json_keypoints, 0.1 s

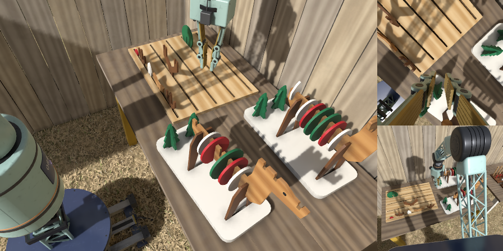R 770 -31 293, -1 -1 -100, 61 -79 0, 22. Base. Camera 336 -698 875, 31 57 -76, 89 -46 1
{"arm": {"points": [771.2, -29.3, 412.5, 757.2, -13.9, 292.5, 782.9, -47.2, 292.6]}, "base": [0.0, 0.0, 0.000]}

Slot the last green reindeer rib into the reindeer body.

{"arm": {"points": [789.2, 20.9, 405.2, 773.2, 38.0, 285.3, 805.1, 4.7, 285.1]}}
